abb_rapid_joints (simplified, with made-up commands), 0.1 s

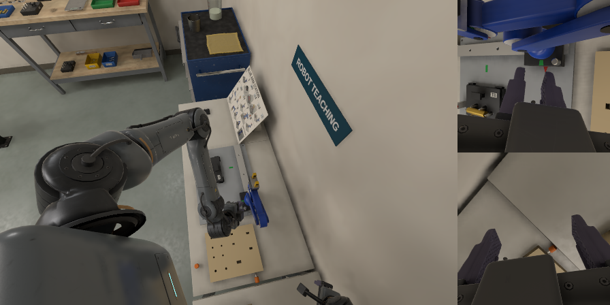R joints -7 9 -17 105 22 -94 46, 391 -221 971, 6 -7 -100, -77 -64 0, 94. L joints 53 35 -130 109 12 -84 72, 324 193 935, 59 24 -77, -38 -76 -53, 24. Torso joints 666. Base. Head 61 61. Camera 191 57 1781, 23 42 -88, 88 -48 0
T_ROB_R: MoveAbsJ [-6.8,8.6,-16.8,104.7,22.3,-94.0,45.8], v10, fine, tool0;
T_ROB_R: g_MoveTo 94.0;
T_ROB_L: MoveAbsJ [52.7,35.2,-129.9,109.4,12.4,-83.9,72.4], v10, fine, tool0;
T_ROB_L: g_MoveTo 23.8;
Set_torso [666.4];
Set_base [0.0,0.0,0.0];
Set_head [61.2,61.3];

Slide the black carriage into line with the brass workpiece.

T_ROB_R: MoveAbsJ [-6.8,8.6,-16.7,104.7,22.3,-94.0,45.7], v10, fine, tool0;
T_ROB_L: MoveAbsJ [51.7,31.6,-132.3,105.5,18.1,-85.3,79.5], v200, fine, tool0;
Set_base [0.0,0.1,0.0];
